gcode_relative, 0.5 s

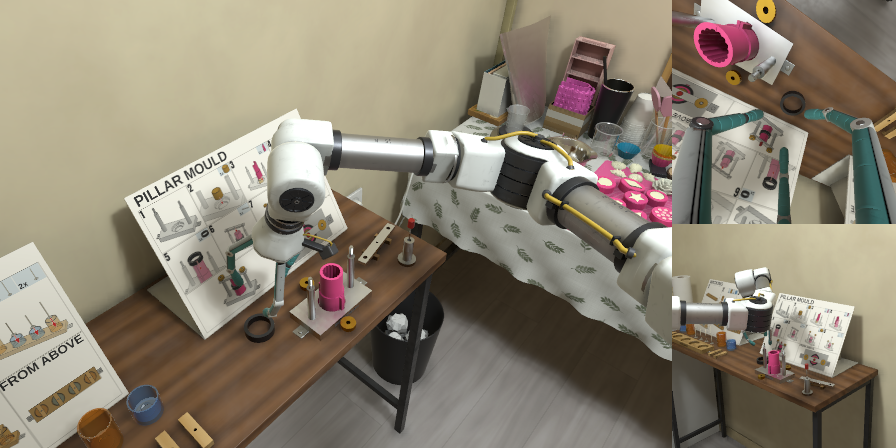R 669 -270 112, 31 -4 -95, 27 96 5, 72, tips 0 -42 200, 37 21 200, -36 21 200. Base. Camera 279 223 798, 34 -68 -65, -90 -45 0

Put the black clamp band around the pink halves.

G91 G1 X6.0 Y5.2 Z-33.9 A0.8 B1.3 C-0.7 S72.1
